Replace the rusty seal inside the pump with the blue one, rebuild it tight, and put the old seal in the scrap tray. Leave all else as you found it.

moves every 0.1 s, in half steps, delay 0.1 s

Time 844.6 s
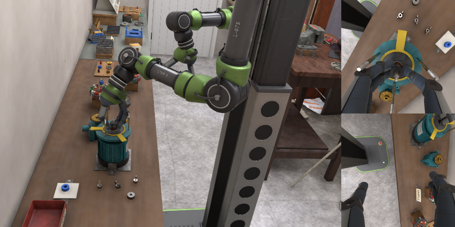C530 R517641552474595485405472490126t500425646i512574647m488574647e588575603 L465661498500600500422500438017t500517646i512483647m488483647e550601459

Lt500494498m500504498
Li500504499
hold
Lm500503499
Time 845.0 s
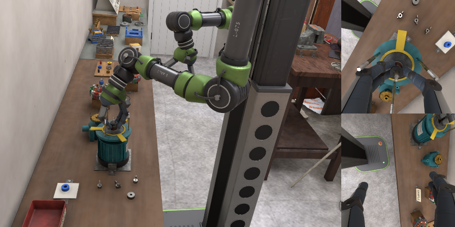C530 R517641552474595485405472490126t500425646i512574647m488574647e588575603 L465661497500600500422500438014t500515645i512485647m488484646e550601459

hold
hold
L500486500
L500474500
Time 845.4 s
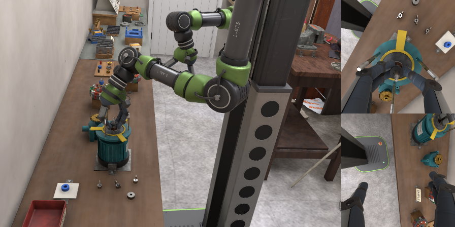C530 R517641552474595485405472490126t500425646i512574647m488574647e588575603 L465661497500600500422500438014t500515645i512485647m488484646e550601459

L500464500
L503462500t500495498i500504498m500504499
L503460500
L500458500
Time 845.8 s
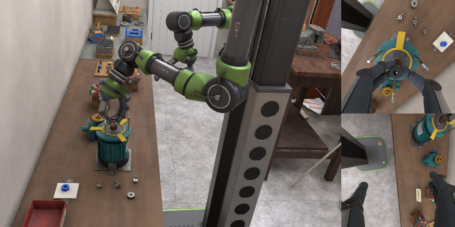C530 R517641552474595485405472490126t500425646i512574647m488574647e588575603 L465654498500600500422500438012t500514645i512486646m488484646e550601459

L498444503i500504499
L492434514
L476446544
L459470574
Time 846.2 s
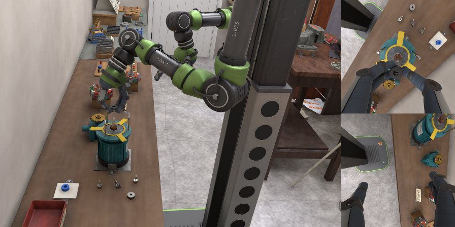C530 R517641552474595485405472490126t500425646i512574647m488574647e588575603 L464644499500600500422500438012t500514645i512486646m488484646e548601460

L447490595
L443496604
L443500607
L446504604i500505499m500505499
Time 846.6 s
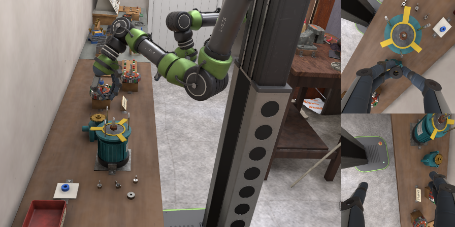C530 R517641552474595485405472490126t500425646i512574647m488574647e588575603 L454642516500600500422500438012t500514645i512486646m488484646e536599471

L450524594t500494498i500506498
L455546583m500506498
L469578557
L482598532
